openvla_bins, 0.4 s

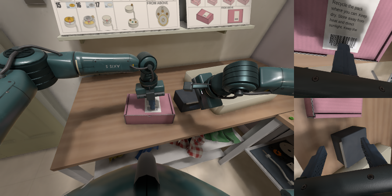R 179 0 452, -16 22 96, -23 -96 18, 66. L 26 38 503, 14 75 64, 99 -12 -7, 0. Base. Head 0 43. Camera 468, 0 -73 -68

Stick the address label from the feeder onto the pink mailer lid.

128 128 128 128 128 128 210 79 104 110 136 152 146 71 128 128 128 128 128
